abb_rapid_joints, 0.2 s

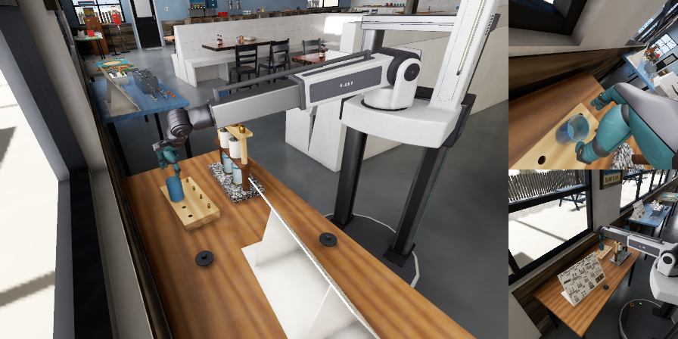R joints 30 83 260 -34 -66 68, 698 -480 169, -1 1 -100, 2 -100 -1, 72, tips 15 4 122, 23 91 123, 7 91 123, -8 32 78, -18 32 71. Torso joints 707. Base. Camera 1076 343 683, -59 -60 -53, -69 72 -4
MoveAbsJ [30.5,82.6,259.7,-33.6,-66.0,67.8], vmax, fine, tool0;
g_MoveTo 72.1;
Set_thumb [14.9,3.7,121.5];
Set_index [23.4,90.7,122.6];
Set_middle [6.8,90.8,123.2];
Set_ring [-8.3,31.8,78.1];
Set_little [-18.4,32.1,70.5];
Set_torso [706.5];
Set_base [0.0,0.0,0.0];

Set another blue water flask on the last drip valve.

MoveAbsJ [30.4,81.1,261.7,-34.6,-64.8,69.6], vmax, fine, tool0;
g_MoveTo 72.3;
Set_index [23.4,90.5,122.6];
Set_middle [6.8,91.0,123.2];
Set_ring [-8.3,31.5,77.4];
Set_little [-17.7,32.1,70.4];
Set_base [0.3,0.1,0.0];
